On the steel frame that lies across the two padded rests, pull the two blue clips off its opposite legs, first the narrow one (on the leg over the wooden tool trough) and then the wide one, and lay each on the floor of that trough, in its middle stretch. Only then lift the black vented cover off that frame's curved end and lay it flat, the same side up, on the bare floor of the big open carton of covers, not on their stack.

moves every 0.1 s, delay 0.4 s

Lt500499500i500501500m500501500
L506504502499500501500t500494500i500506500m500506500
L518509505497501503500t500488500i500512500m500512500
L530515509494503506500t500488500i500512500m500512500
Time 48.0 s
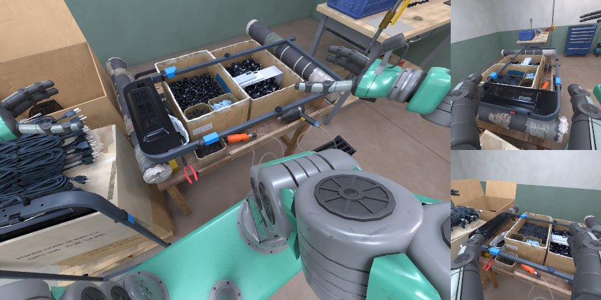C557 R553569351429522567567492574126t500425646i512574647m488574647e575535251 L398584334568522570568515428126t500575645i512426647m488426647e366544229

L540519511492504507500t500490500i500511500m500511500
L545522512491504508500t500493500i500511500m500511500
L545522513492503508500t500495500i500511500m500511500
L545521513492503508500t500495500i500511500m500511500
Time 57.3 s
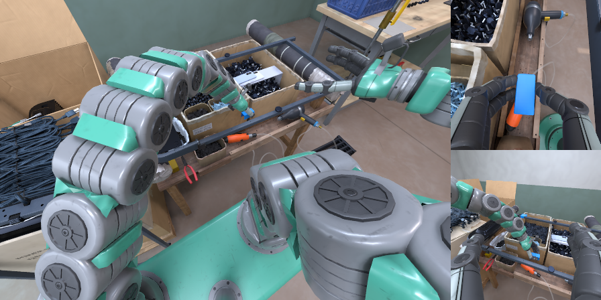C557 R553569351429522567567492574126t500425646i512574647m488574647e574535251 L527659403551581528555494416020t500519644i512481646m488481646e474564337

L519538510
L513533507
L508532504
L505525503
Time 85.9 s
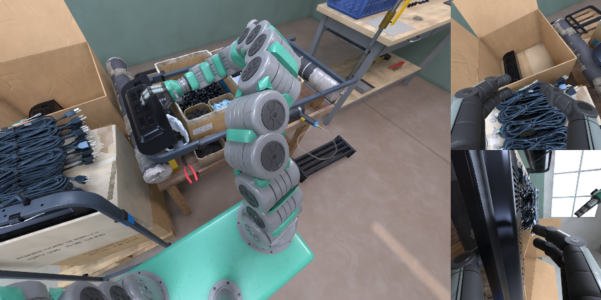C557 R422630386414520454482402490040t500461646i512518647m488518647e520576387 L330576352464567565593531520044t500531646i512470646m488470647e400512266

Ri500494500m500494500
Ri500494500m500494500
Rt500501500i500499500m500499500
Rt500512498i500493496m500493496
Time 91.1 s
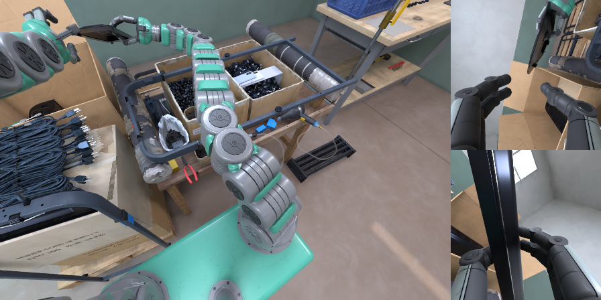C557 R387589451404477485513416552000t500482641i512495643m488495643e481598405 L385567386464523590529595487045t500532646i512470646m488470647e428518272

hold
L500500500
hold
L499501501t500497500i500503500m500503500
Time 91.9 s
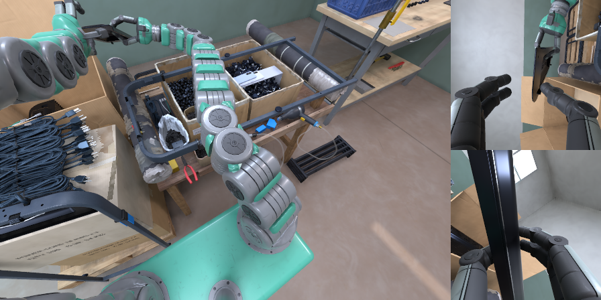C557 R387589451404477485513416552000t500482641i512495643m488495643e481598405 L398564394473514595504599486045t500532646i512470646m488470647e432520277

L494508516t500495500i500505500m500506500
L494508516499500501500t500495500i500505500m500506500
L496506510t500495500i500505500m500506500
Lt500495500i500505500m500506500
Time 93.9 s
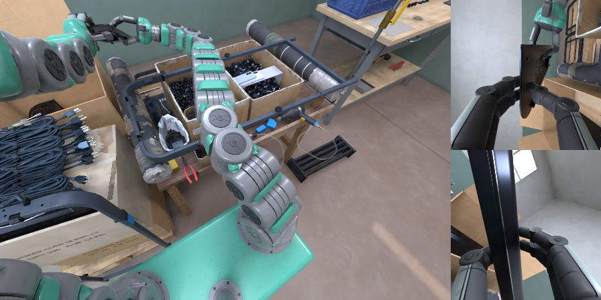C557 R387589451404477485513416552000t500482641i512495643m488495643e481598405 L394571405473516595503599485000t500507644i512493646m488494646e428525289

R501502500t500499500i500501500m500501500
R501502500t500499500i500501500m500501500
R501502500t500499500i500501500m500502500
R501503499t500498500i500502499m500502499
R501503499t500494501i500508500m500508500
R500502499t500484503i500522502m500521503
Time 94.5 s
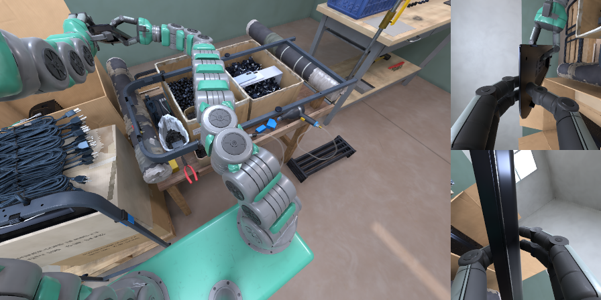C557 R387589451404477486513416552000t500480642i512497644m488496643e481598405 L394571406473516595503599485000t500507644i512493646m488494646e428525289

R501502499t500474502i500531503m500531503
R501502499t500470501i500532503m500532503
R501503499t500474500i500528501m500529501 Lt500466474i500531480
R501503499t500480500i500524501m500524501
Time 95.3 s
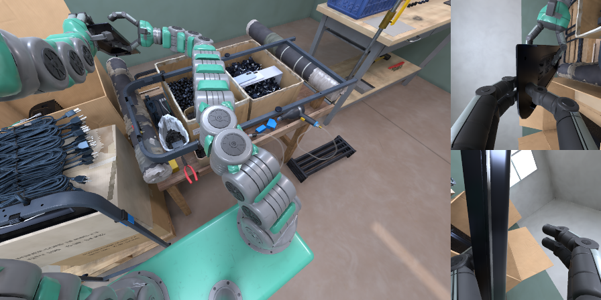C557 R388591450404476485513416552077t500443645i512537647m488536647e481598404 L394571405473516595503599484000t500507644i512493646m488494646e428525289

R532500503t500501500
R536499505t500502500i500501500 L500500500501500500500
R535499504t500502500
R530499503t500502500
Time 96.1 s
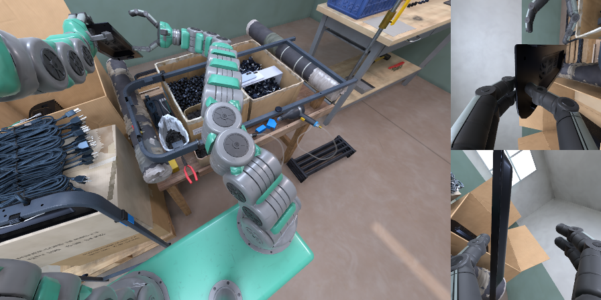C557 R407593452404476486513416552102t500435646i512554646m488553647e495596404 L394571405473516595503599485000t500506643i512492646m488493647e428525289

Rt500504500
R501499500500500499500t500499500i500505500m500505500 L498498500
R508499499499502496500t500493500i500510500m500511500 L488493500501498500500
R517499497498504493500t500487500i500515500m500515500 L477487500501496500500
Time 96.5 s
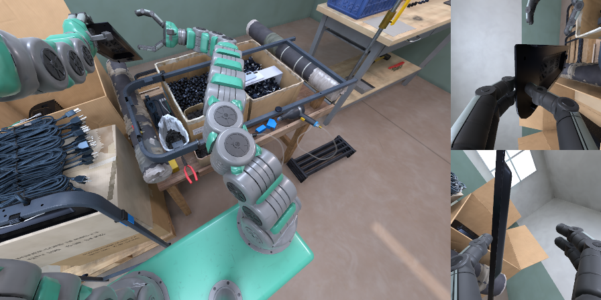C557 R413593453404477486513416552098t500439646i512554646m488553647e499596404 L394571405473516595503599485000t500506643i512492646m488493647e428525289

R523500495497506490500t500490501i500516500m500516500 L467483501502495500500
R526500494497506488500t500491500 L461481501502494500500
R528500494497506487500e534464480 L457483501502492500500
R528501494497507486500e535465481 L456488502502491501500
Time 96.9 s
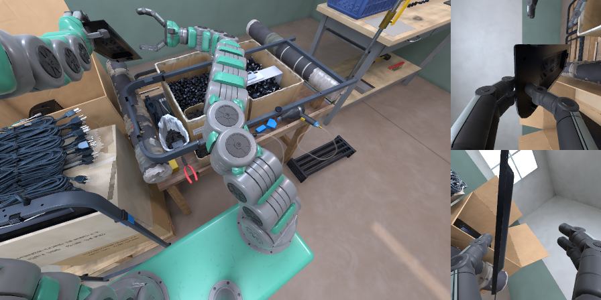C557 R415593452403480488511416553107t500437646i512560647m488560647e501593403 L391569405471515594504599485000t500506643i512492646m488493647e427524289

R529500493497507486500e537463482 L454496503502491501500
R530498493497507486500 L451504504503490501500t500468478i500533477m500535476
R532499494496507485500 L450513505502489501500
R532500494496507484500 L453522507501490500500
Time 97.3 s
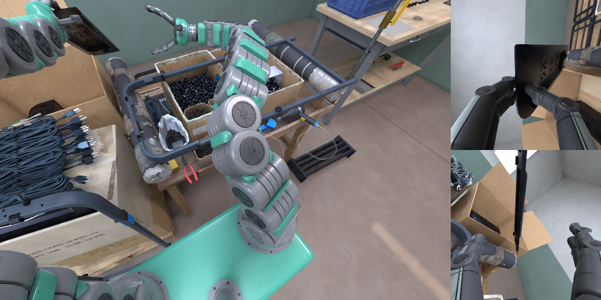C557 R425593450400494497503417556126t500426646i512574646m488574647e514579395 L375562406463514592505599486000t500506643i512492646m488493647e421523290

R532500494496507484500 L457530510500492499500
R531499493496507485500 L463536512498494499500
R532499494496508485500 L469541513496497498500
R531500493496507485500 L474546514495499497500
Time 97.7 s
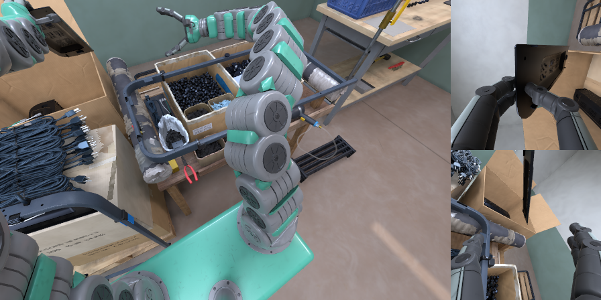C557 R440593447402518508491421561126t500425646i512574647m488574647e530563387 L352564408449512585506599489000t500506643i512493646m488493647e417527298

R532499494497507485500 L477545515495500497500
R531500494496507485500 L480547516495501496500
R528500494496507486500 L482548515494502496500
R523500495497506488500 L483548515494503496500
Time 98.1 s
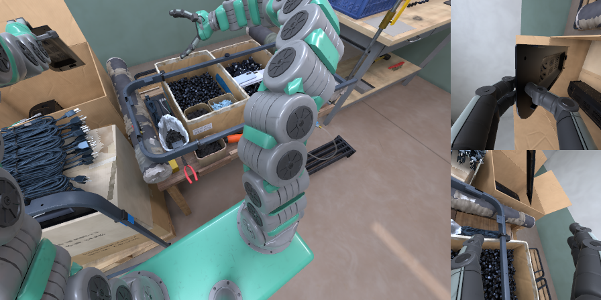C557 R454594445410539518482428567126t500425646i512574647m488574647e540548378 L336581413444518581510598485000t500506643i512493646m488493647e408537309

R516500497498504492500 L482546515494503496500
R507500499499501496500 L484546515494502496500t500469479
L486544513494502496500
L489539511494501496500
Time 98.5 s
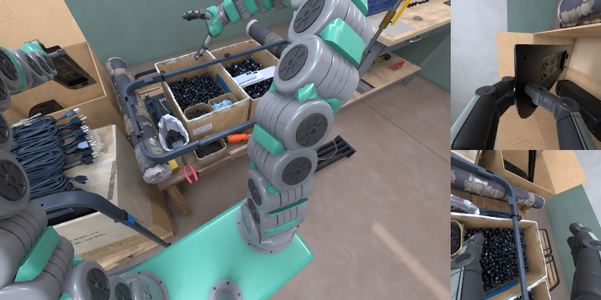C557 R466594443421556524476435572126t500425646i512574647m488574647e542535370 L328598419447528580515596477000t500506643i512493646m488493647e396547317

L491537509495500496500
L495531508495500497500
L496530505495500497500
R500500500 L496527505496500497500
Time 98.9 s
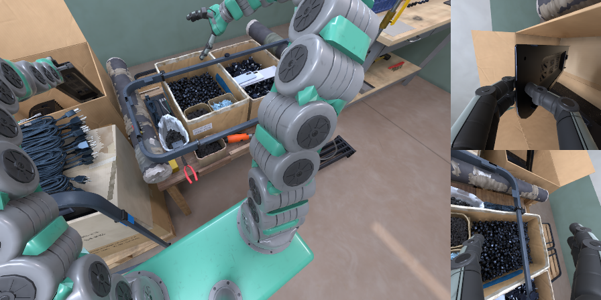C557 R470595442426562526473438574126t500425646i512574647m488574647e541531367 L320620426452540578521592466000t500506643i512493646m488493647e384559324

L498525504496500497500
R500500500 L500523501495500497500
L501520498495500497500
L503516497496500498500
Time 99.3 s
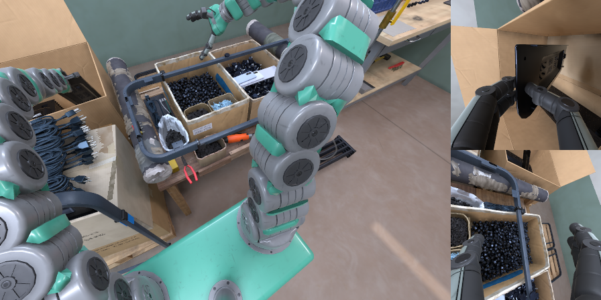C557 R470595442426562526473438574126t500425646i512574647m488574647e541531367 L318633428454548575525588459000t500506643i512493646m488493647e379569329

L504511496496500498500
R500500500 L503510496496500498500
L503509496497500498500
L502508497497500498500
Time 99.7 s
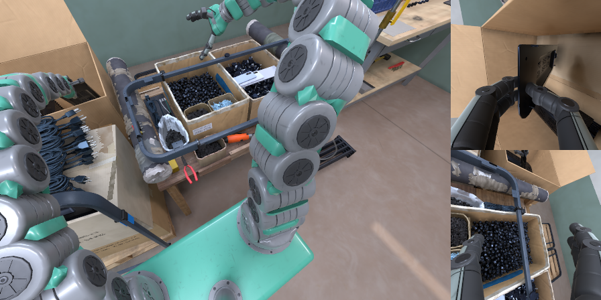C557 R470595442426562525473438574126t500425646i512574647m488574647e541531367 L318644429457556570530583452000t500507644i512493646m488494647e377574332

L502506498
L501503499499500499500
hold
hold
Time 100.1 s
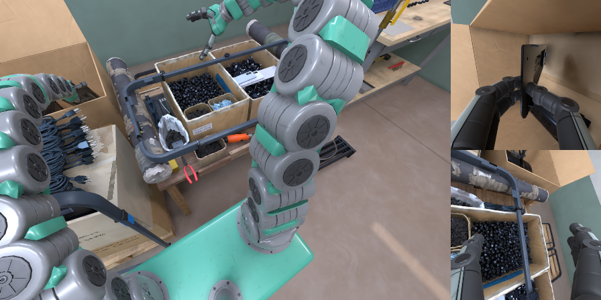C557 R470595442426562525473438574126t500425646i512574647m488574647e541531367 L319648427458561568532580448000t500507644i512494645m488494646e377575333

Lt500472484i500525485m500527483
Lt500494499i500503499m500505498
Lt500539506i500454506m500456506
Lt500580491i500415491m500417492
Lt500586482i500412482m500416485
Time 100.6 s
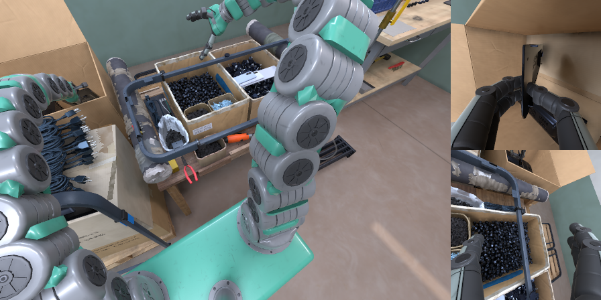C557 R470595442426562525473438574126t500425646i512574647m488574647e541531367 L320650426459563566533578447000t500507644i512494645m488495646e377576333

Lt500557479m500445481
Lt500526483m500476487
Lt500515486i500490492m500485489
Lt500512487
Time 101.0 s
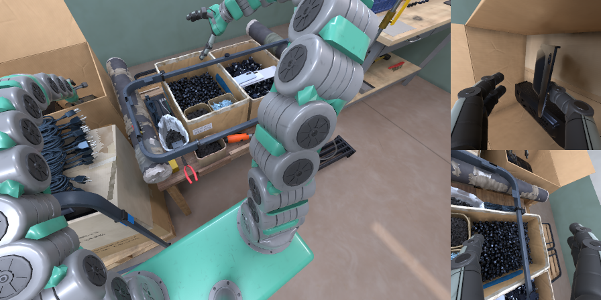C557 R470595442426562525473438574126t500425646i512574647m488574647e541531367 L320650426459563566533578447102t500559648i512439650m488442651e377576333

Lt500513486m500494495
Lt500511488
Lt500509490
hold
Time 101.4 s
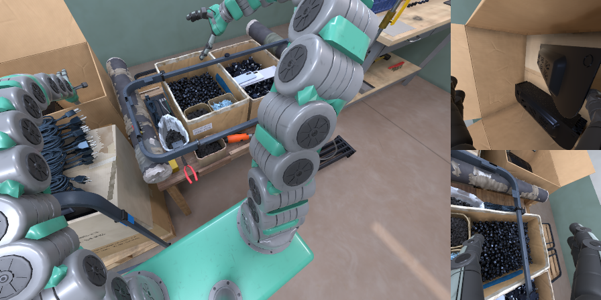C557 R470595442426562525473438574126t500425646i512574647m488574647e541531367 L320650426459563566533578447126t500596631i512399630m488402632e377576333

L500499499
L501498498
L502497497t500510490
L502497496
L502497495
L502497495t500508492
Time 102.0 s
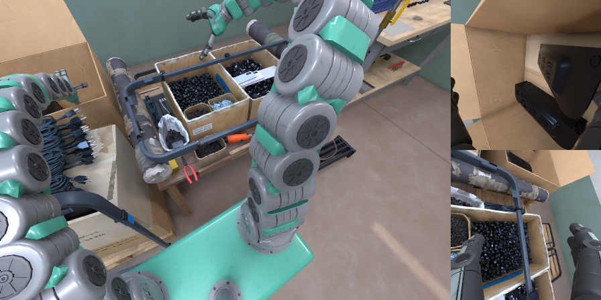C557 R470595442426562525473438574126t500425646i512574647m488574647e541531367 L320650426459563566533578447126t500600626i512399629m488398629e377575333

L502498496t500504498
L502498497t500502499
L502499498t500501500
hold
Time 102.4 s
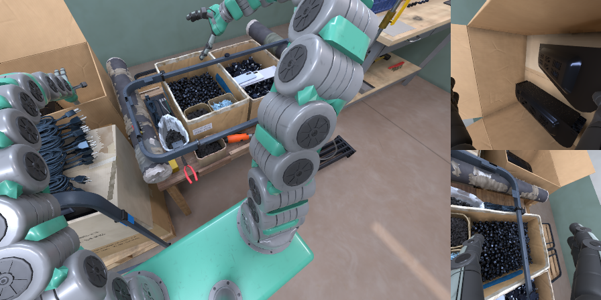C557 R470595442426562525473438574126t500425646i512574647m488574647e541531367 L321648425459562567533578447126t500601626i512399629m488398629e378573332

hold
hold
hold
L501490499
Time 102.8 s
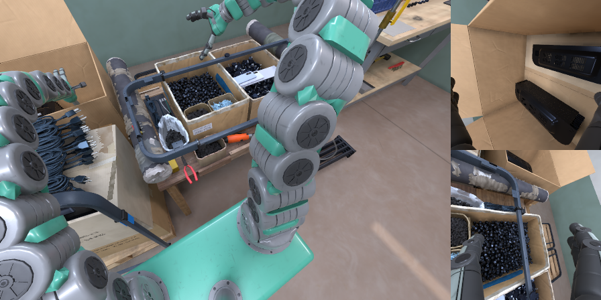C557 R470595442426562525473438574126t500425646i512574647m488574647e541531367 L321647423459563566533578447126t500602625i512399629m488398629e379571331

L502479498
L503470496
L504464494
L505460491499500500500
L507460487
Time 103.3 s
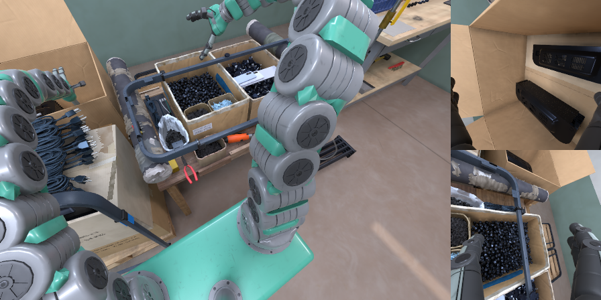C557 R470595442426562525473438574126t500425646i512574647m488574647e541531367 L322644423459563566533578447126t500602626i512399629m488398629e379570330

L511462481499500499500t500503497
L513462477
L515466475
L516465474499500499500
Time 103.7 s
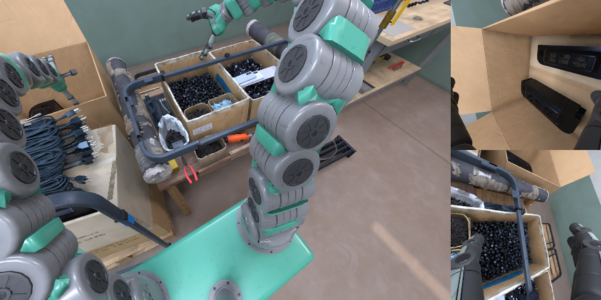C557 R470595442426562525473438574126t500425646i512574647m488574647e541531367 L324629420459563566533578447126t500600627i512399629m488398629e382560326

L516465474498500499500
L516466474e521471476
L513472478
L510477483
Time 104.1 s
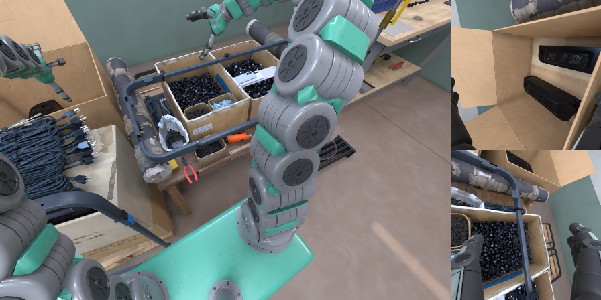C557 R470595442426562525473438574126t500425646i512574647m488574647e541531367 L330613410459563566533578447126t500602625i512399629m488398629e388545316

L506489490
hold
L500500500
hold
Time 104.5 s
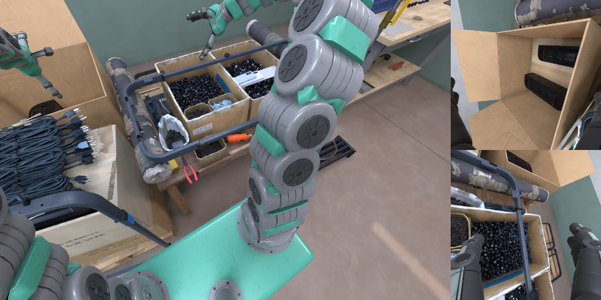C557 R470595442426562525473438574126t500425646i512574647m488574647e541531367 L336599399460564566533577446126t500602625i512398629m488398629e396532306

hold
hold
hold
hold
